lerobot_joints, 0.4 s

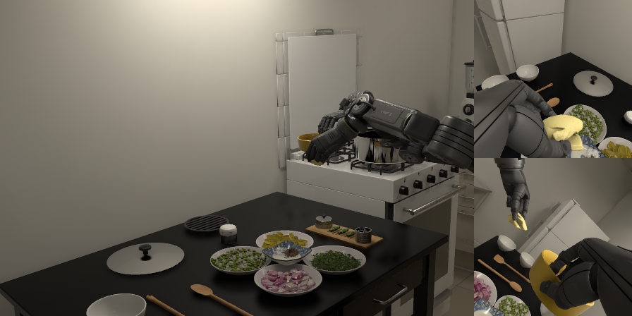R joints 82 39 -43 87 92 -66 -11, 597 -121 393, 28 39 -87, 51 71 48, 0, tips 17 37 102, 19 51 104, 4 40 106, -10 40 101, -23 50 91. L joints 128 35 -107 93 82 -66 116, 615 101 389, 34 -54 -77, -76 -64 11, 17, tips 12 -18 105, 12 -60 105, 5 -36 60, -8 -34 54, -18 -33 48. Torso joints 631. Base. Camera 442 1529 728, 27 -94 -23, -96 -26 -4
{"right_j1.pos": 81.6, "right_j2.pos": 39.2, "right_j3.pos": -43.1, "right_j4.pos": 87.5, "right_j5.pos": 92.1, "right_j6.pos": -66.1, "right_j7.pos": -10.8, "right_grip.pos": 0, "right_thumb_x.pos": 16.6, "right_thumb_y.pos": 37.2, "right_thumb_z.pos": 102.3, "right_index_x.pos": 18.5, "right_index_y.pos": 51.3, "right_index_z.pos": 104.0, "right_middle_x.pos": 3.7, "right_middle_y.pos": 40.3, "right_middle_z.pos": 105.5, "right_ring_x.pos": -10.3, "right_ring_y.pos": 40.5, "right_ring_z.pos": 101.1, "right_little_x.pos": -22.7, "right_little_y.pos": 50.0, "right_little_z.pos": 91.0, "left_j1.pos": 128.1, "left_j2.pos": 35.3, "left_j3.pos": -107.2, "left_j4.pos": 93.0, "left_j5.pos": 82.4, "left_j6.pos": -65.9, "left_j7.pos": 116.5, "left_grip.pos": 21, "left_thumb_x.pos": 12.4, "left_thumb_y.pos": -18.5, "left_thumb_z.pos": 104.6, "left_index_x.pos": 12.4, "left_index_y.pos": -59.9, "left_index_z.pos": 105.1, "left_middle_x.pos": 5.1, "left_middle_y.pos": -36.4, "left_middle_z.pos": 59.9, "left_ring_x.pos": -8.5, "left_ring_y.pos": -33.9, "left_ring_z.pos": 53.5, "left_little_x.pos": -18.0, "left_little_y.pos": -33.4, "left_little_z.pos": 48.4, "t1.pos": 631.4, "forward.pos": 0.0, "left.pos": 0.0, "turn_left.pos": 0.0}

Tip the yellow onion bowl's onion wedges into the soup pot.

{"right_j1.pos": 81.2, "right_j2.pos": 40.0, "right_j3.pos": -42.6, "right_j4.pos": 88.0, "right_j5.pos": 92.6, "right_j6.pos": -66.0, "right_j7.pos": -11.1, "right_grip.pos": 0, "right_thumb_x.pos": 10.3, "right_thumb_y.pos": 64.6, "right_thumb_z.pos": 85.2, "right_index_x.pos": 17.2, "right_index_y.pos": 35.5, "right_index_z.pos": 96.8, "right_middle_x.pos": 4.7, "right_middle_y.pos": 23.5, "right_middle_z.pos": 93.7, "right_ring_x.pos": -9.9, "right_ring_y.pos": 37.4, "right_ring_z.pos": 99.5, "right_little_x.pos": -22.4, "right_little_y.pos": 50.1, "right_little_z.pos": 91.0, "left_j1.pos": 128.3, "left_j2.pos": 34.7, "left_j3.pos": -107.1, "left_j4.pos": 93.2, "left_j5.pos": 82.3, "left_j6.pos": -66.3, "left_j7.pos": 117.0, "left_grip.pos": 17, "left_thumb_x.pos": 12.6, "left_thumb_y.pos": -20.2, "left_thumb_z.pos": 103.7, "left_index_x.pos": 12.6, "left_index_y.pos": -57.7, "left_index_z.pos": 104.6, "left_middle_x.pos": 5.1, "left_middle_y.pos": -36.5, "left_middle_z.pos": 59.9, "left_ring_x.pos": -8.5, "left_ring_y.pos": -33.9, "left_ring_z.pos": 53.4, "left_little_x.pos": -17.7, "left_little_y.pos": -33.5, "left_little_z.pos": 48.5, "t1.pos": 631.4, "forward.pos": -11.4, "left.pos": -18.1, "turn_left.pos": -1.4}
